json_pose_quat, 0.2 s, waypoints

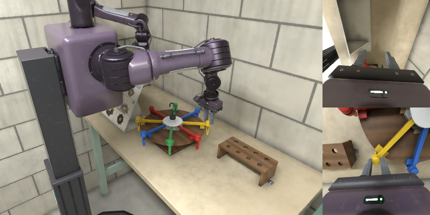R 562 -120 135, 2 0 -100, -9 100 0, 24. L 473 340 271, 0 0 -100, 100 0 0, 56. Base. Camera -182 -817 743, 49 73 -47, 83 -56 -1
{"right": {"position": [0.562, -0.120, 0.135], "rotation": [0.012, -0.045, 0.999, 0.002], "gripper": 0.024}, "left": {"position": [0.473, 0.340, 0.271], "rotation": [0.002, 0.708, 0.706, 0.000], "gripper": 0.056}, "base": [0.000, 0.000, 0.000]}

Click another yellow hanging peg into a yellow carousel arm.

{"right": {"position": [0.562, -0.122, 0.136], "rotation": [0.013, -0.044, 0.999, 0.001], "gripper": 0.000}}
